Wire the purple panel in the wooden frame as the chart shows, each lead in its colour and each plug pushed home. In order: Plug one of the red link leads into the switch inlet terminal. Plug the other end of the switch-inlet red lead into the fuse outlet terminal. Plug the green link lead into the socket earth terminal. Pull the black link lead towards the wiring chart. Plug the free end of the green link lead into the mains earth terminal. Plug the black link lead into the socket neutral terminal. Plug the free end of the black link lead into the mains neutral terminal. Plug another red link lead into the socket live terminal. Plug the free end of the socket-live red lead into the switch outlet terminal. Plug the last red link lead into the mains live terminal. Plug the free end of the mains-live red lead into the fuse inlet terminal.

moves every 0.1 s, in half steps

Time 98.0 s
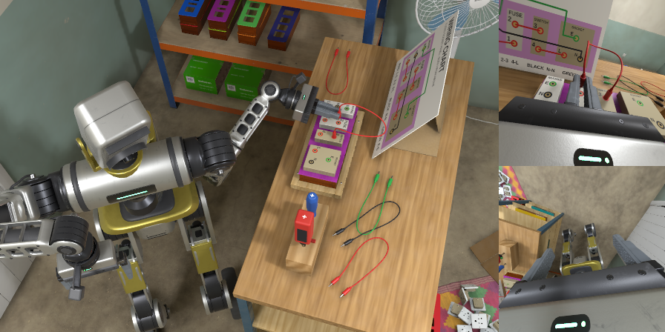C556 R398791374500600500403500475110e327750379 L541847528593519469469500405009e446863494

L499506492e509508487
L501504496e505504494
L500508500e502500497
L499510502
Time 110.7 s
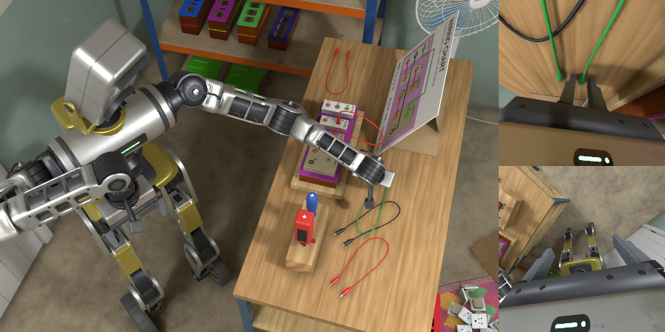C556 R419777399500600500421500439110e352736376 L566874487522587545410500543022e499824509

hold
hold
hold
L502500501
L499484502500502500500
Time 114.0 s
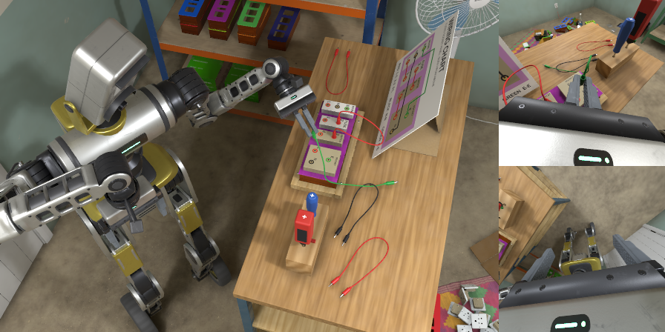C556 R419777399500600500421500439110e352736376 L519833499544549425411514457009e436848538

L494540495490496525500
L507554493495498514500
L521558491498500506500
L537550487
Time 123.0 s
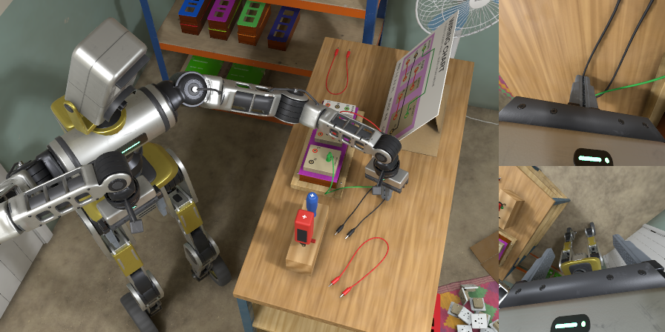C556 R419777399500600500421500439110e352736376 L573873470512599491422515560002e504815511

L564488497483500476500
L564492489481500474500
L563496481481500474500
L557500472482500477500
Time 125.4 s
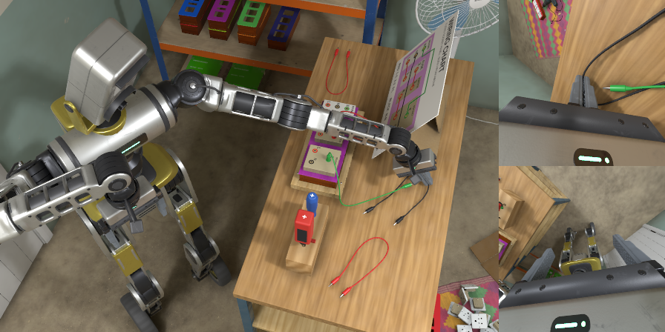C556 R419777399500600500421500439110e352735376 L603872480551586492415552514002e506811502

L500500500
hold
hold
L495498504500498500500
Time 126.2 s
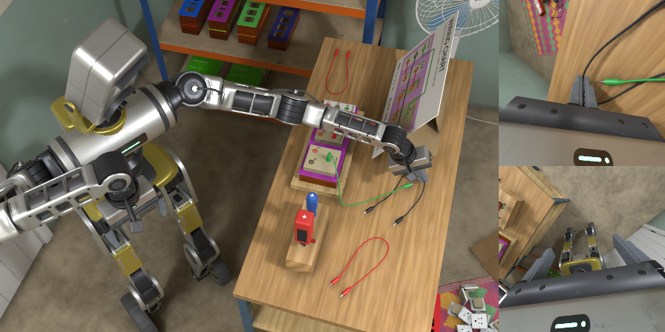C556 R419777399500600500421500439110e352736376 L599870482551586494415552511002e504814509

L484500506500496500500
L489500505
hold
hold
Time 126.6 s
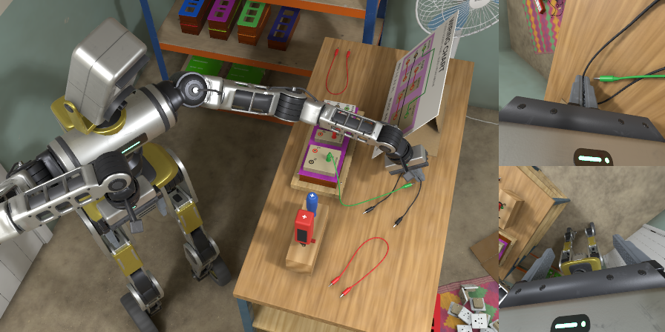C556 R419777399500600500421500439110e352736376 L598870483551586495415552509002e503816513

hold
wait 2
L501500498
hold
hold
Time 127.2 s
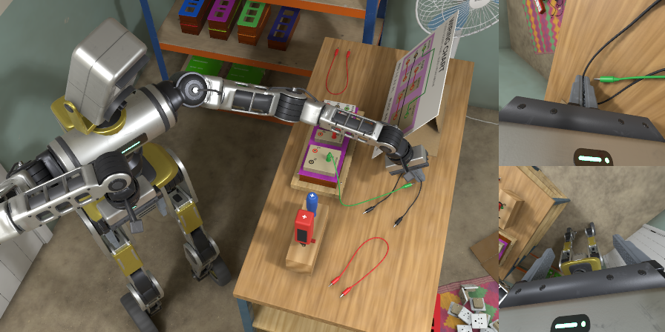C556 R419777399500600500421500439110e352735376 L598870482551586495415552509002e503816513

hold
L500500500500500500520
hold
hold
hold
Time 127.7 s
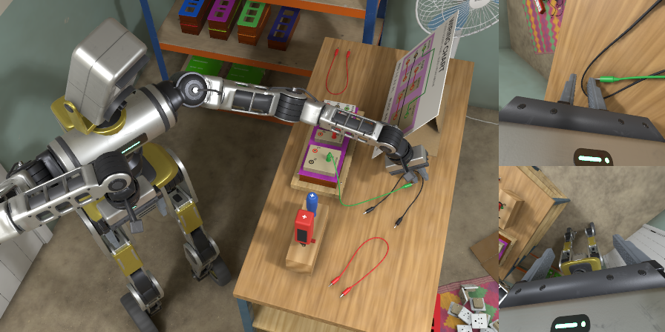C556 R419777399500600500421500439110e352735376 L598870482551586495415552510022e503816513

L495490497
L490472490
L485450487503502500500e502484528
L481434486507508497500
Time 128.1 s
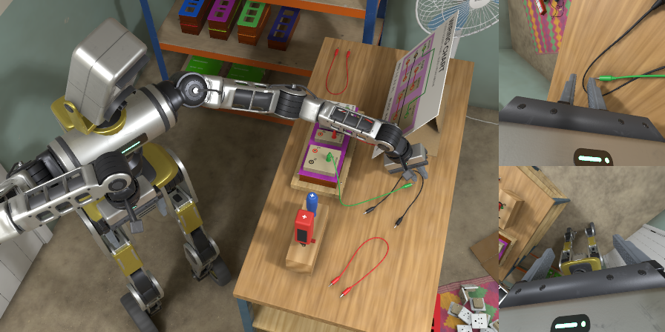C556 R419777399500600500421500439110e352736376 L596864481552585495415552510022e504814516

L482416487512516494500
L484404488519524491500
L487402493529532491500
L491412499536538491500
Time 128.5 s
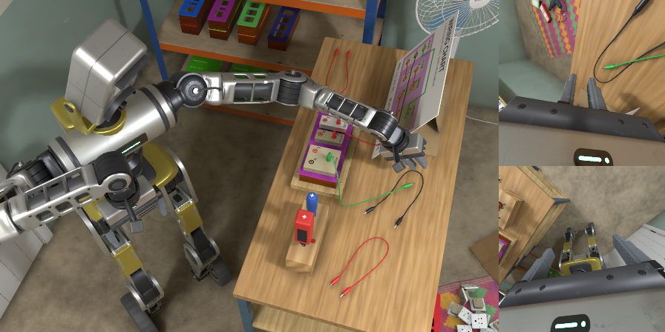C556 R419777399500600500421500439110e352736376 L593847478556583497421554528022e505808523

L492432501539542494500
L490456503541544498500
L490482503540542502500
L493508503543540506500
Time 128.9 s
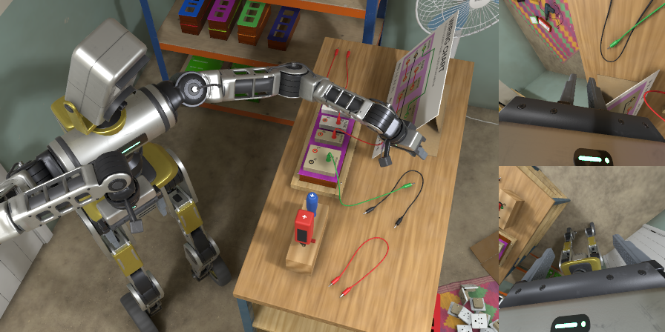C556 R419777399500600500421500439110e352736376 L590834479559581504440540569022e506803524

L492536501541538512500
L492562501536536516500
L493582503530530517500
L493596503526522516500
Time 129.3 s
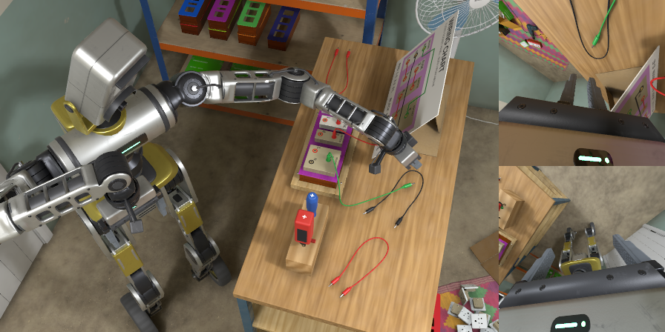C556 R419777399500600500421500439110e352736376 L589847479552585512459512590022e506805520

L494592501518516513500
L497576500511510508500
L497550500506504505500
L498522499
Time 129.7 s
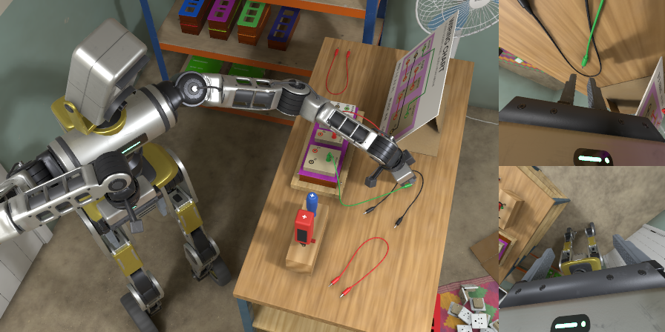C556 R419777399500600500421500439110e352736376 L588862479547587517466500594022e506810515

L500504500
hold
hold
L500510500
L500524500
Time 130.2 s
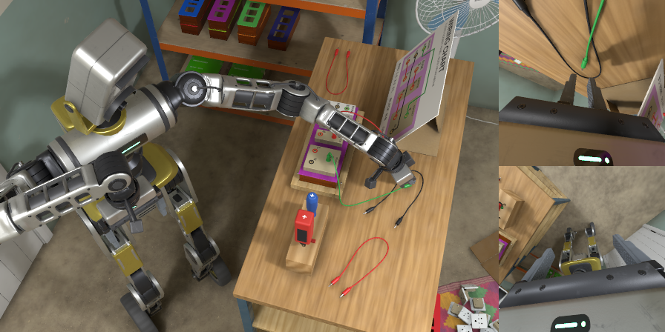C556 R419777399500600500421500439110e352736376 L588864479547587517466500594022e505811515

L500532500500502500500
L499534502
L499532502e498504499
L500528500498500499500
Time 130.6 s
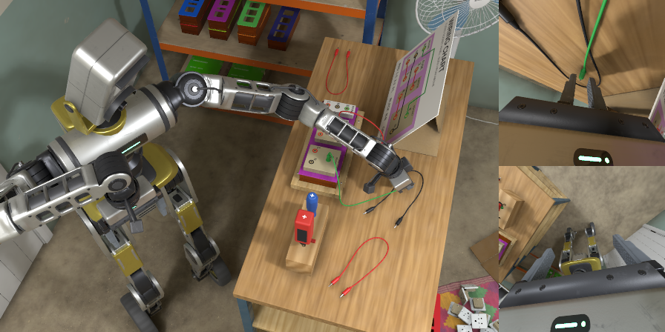C556 R419777399500600500421500439110e352736376 L588871480547587517467500594022e505813513

L500518500
L498512499
L500506500
hold
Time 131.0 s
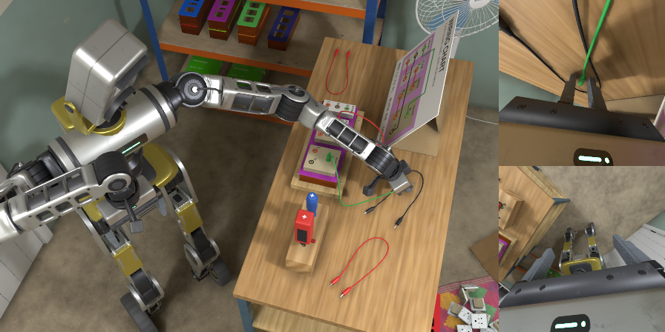C556 R419777399500600500421500439110e352736376 L588874480548586516467501594022e505814513

hold
L500502500500500500478
hold
hold
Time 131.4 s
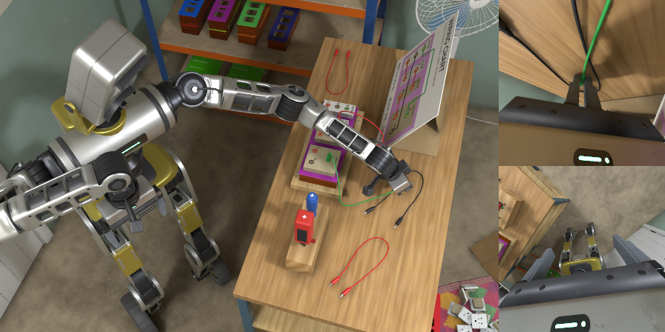C556 R419777399500600500421500439110e352736376 L587874480548586516467500594010e505814513

hold
L500498500
L499480502500502500500
L495454504500504497500
L484432508498506496500
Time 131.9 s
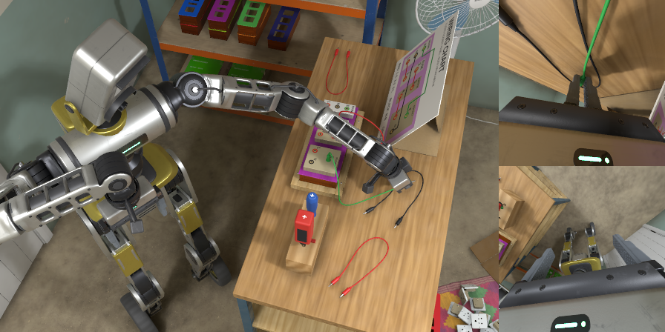C556 R419777399500600500421500439110e352736376 L587871480548586516468501595009e505812516

L475418514495510494500
L466408520490512493500
L455402525483510493500
L447402526476506495500
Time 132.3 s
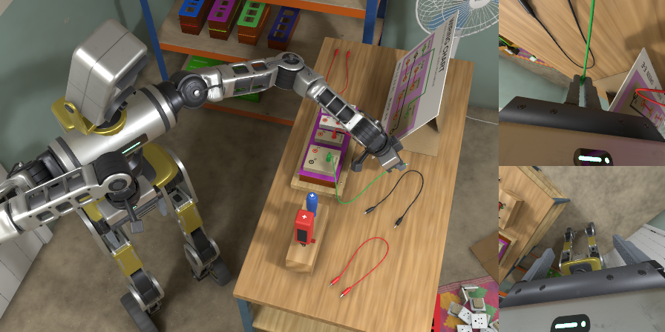C556 R419777399500600500421500439110e352736376 L580850484554584505476510597009e503799535

L442404522471502496500e468336583
L439418523463494500500
L435434532455484507500
L435456532451476514500
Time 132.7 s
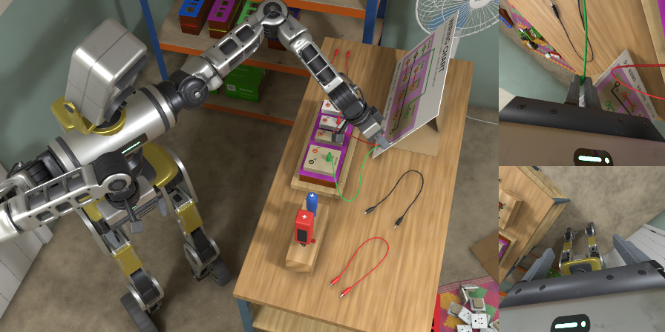C556 R419777399500600500421500439110e352736376 L566833489555582486472534590009e492764550

L439472533448468517500
L445488532449464520500
L452496532450462521500
L463498535454460519500
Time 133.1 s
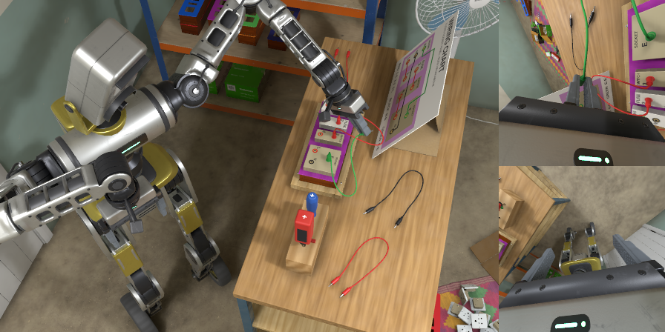C556 R419777399500600500421500439110e352736376 L554829496550581468446558561009e479753557

L473500537457456518500
L484500540460454515500
L490500545461454514500
L496500546462452512500
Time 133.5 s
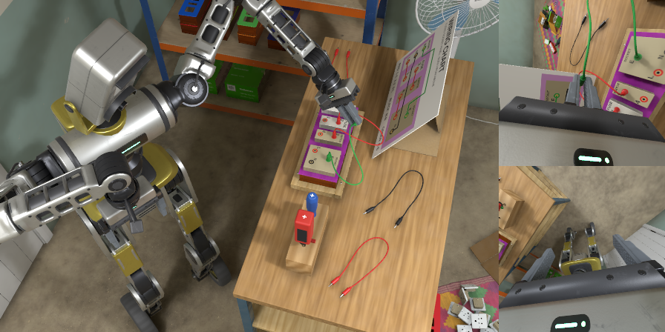C556 R419777399500600500421500439110e352736376 L550829505553575461424563519009e469750562

L498500548462452512500
L498502548461452509500
L501500547463450508500
L499500549464450506500
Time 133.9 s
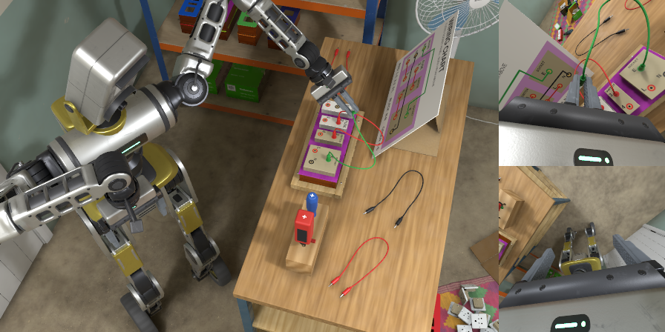C556 R419777399500600500421500439110e352736376 L549829514561569461421557477009e464747562

L499500549464450506500
L501502547462450505500e496484492
L501502547462450505500
L499502549462450502500
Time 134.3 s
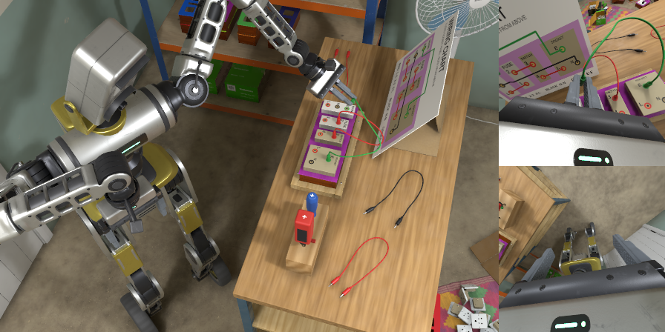C556 R419777399500600500421500439110e352736376 L549829526573561469439538430009e463743560

L498504548463448500500
L499504546464448499500
L501506547465450497500
L500516542470456498500
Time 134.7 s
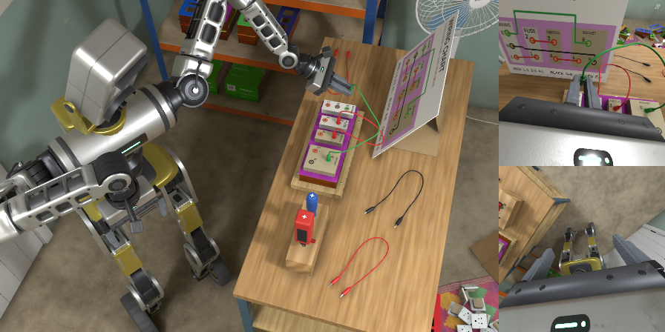C556 R419777399500600500421500439110e352736376 L549830537583553484472515405009e463743560

L500528534475464497500
L500544524482474497500
L500558514490484497500
L500562507496492499500
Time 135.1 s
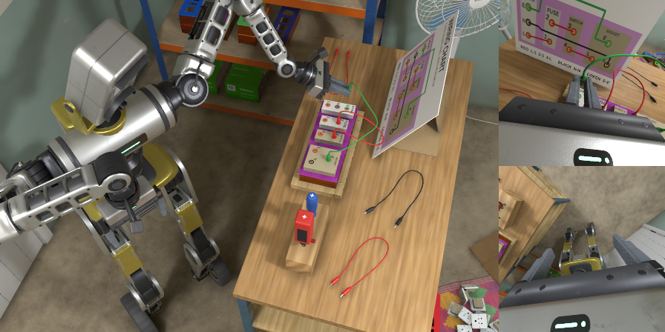C556 R419777399500600500421500439110e351736376 L549839542587550494493501400009e468750563

L500556503
L500536500
hold
hold
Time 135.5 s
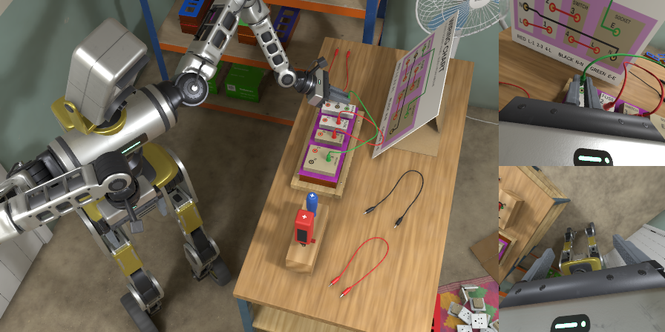C556 R419777399500600500421500439110e352736376 L549847543587550495494501400009e472756563

hold
hold
hold
L500500497
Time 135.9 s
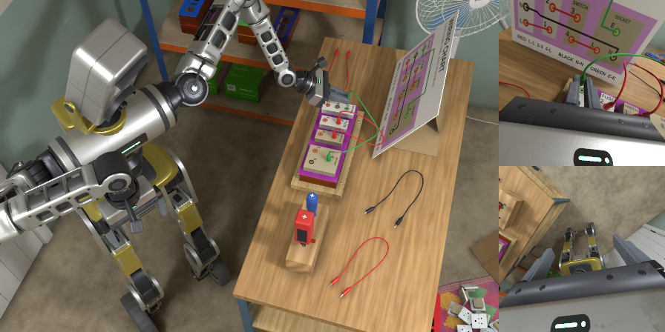C556 R419777399500600500421500439110e352736376 L549847543586550495494501400009e472756563

L496502495499500502500
L496506492
L496506492
L497506493
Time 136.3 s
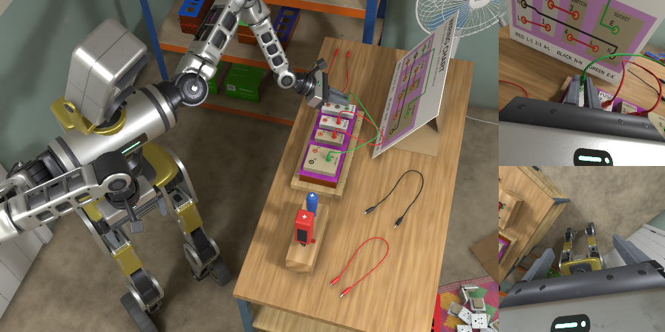C556 R419777399500600500421500439110e352736376 L548848541586551495494500400009e473756563

L500508497
L500510500
L500510500
L500510500
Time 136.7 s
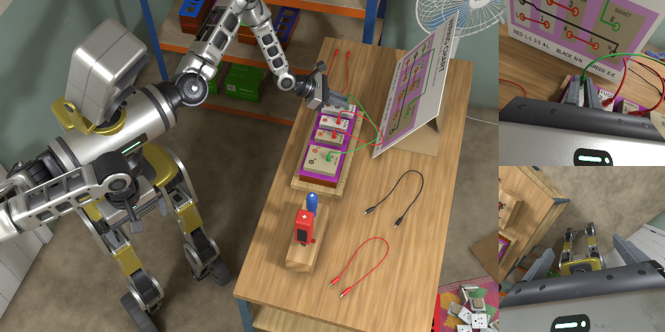C556 R419777399500600500421500439110e352736376 L548850541586551495494500400009e474758563

L500510500
L499514502
L499516502499500502500
L500518500
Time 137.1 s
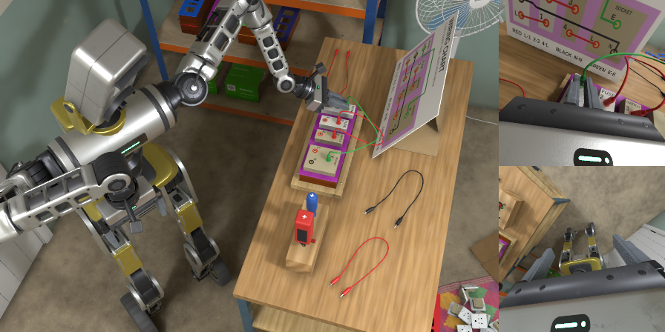C556 R419777399500600500421500439110e352736376 L548852541587550494494500400009e475759563

L500518500
L500522500
L500524500
L500522500
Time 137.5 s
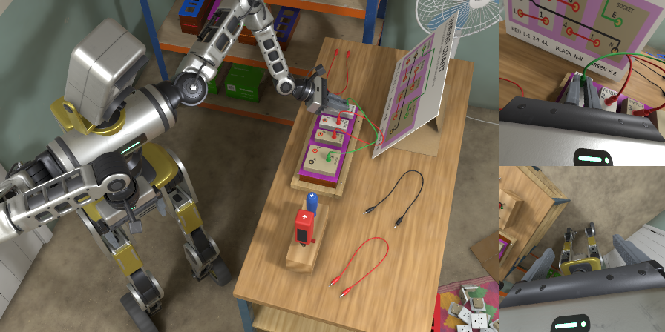C556 R418777399500600500421500439110e352736376 L548853541587549494494500400009e476761562

L500518500
L500514500
L500510500
L500506500
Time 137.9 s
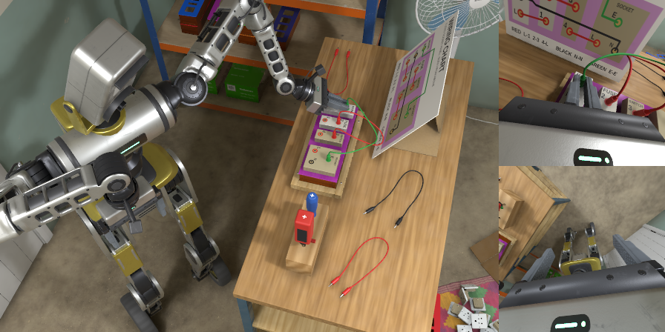C556 R418778399500600500421500439110e352736376 L548853541587549494494500400009e476761562

L500504500
hold
hold
hold
L499502502500500503512
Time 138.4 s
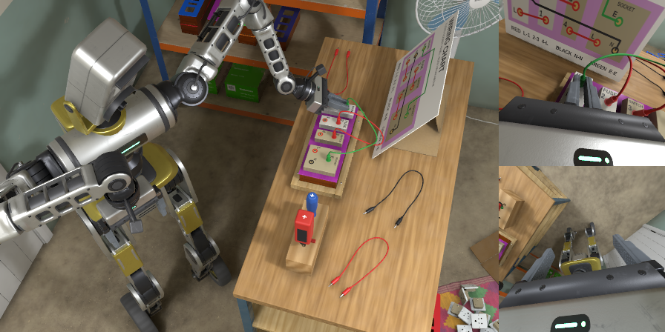C556 R419777399500600500421500439110e352736376 L548853541586550494494500400009e476760562

hold
L500502500
hold
L493490500
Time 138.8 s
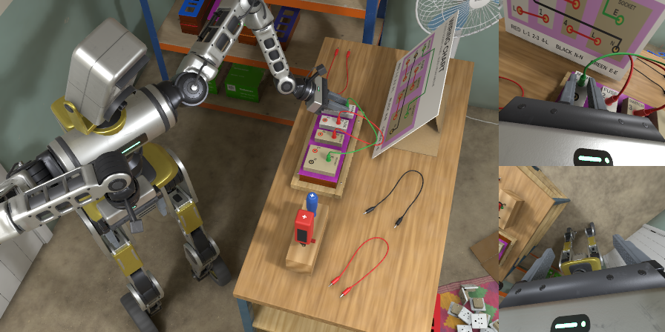C556 R419777399500600500421500439110e352736376 L548853541586551494494500400021e476760562

L476470503
L467448498
L467432488498504499500
L476426475500508500500
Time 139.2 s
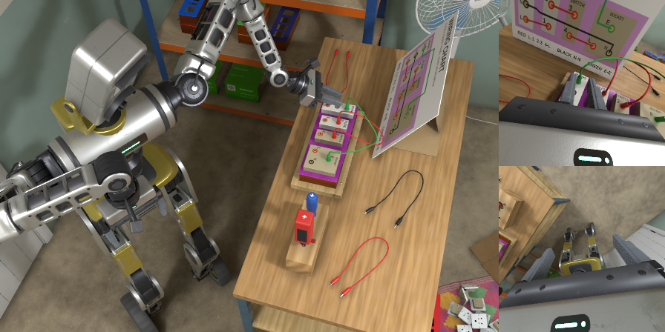C556 R419777399500600500421500439110e352736376 L543845541586551494493500400021e468752563

L489422460500512500500
L496422443500516500500
L502426428500518500500
L507434419500522500500
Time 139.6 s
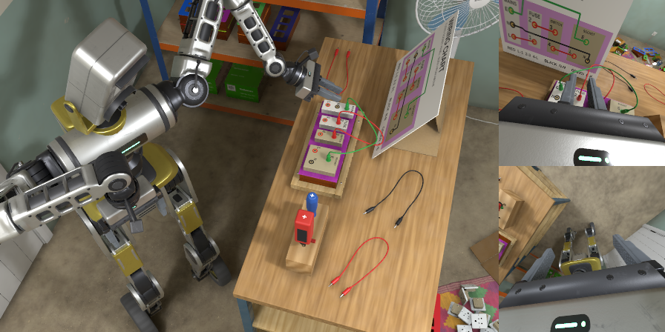C556 R419777399500600500421500439110e352736376 L541826528585551485482500402021e460739559

L509440413498524499500
L508446410498524499500
L506450406500526500500
L506454403500528500500
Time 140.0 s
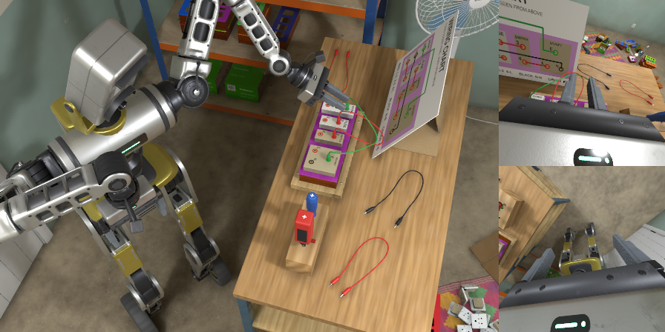C556 R419777399500600500421500439110e352736376 L543814509580551469464500407021e459732553

L507456401498526499500
L507458404498526499500
L506458409498526499500
L505462417498522499500
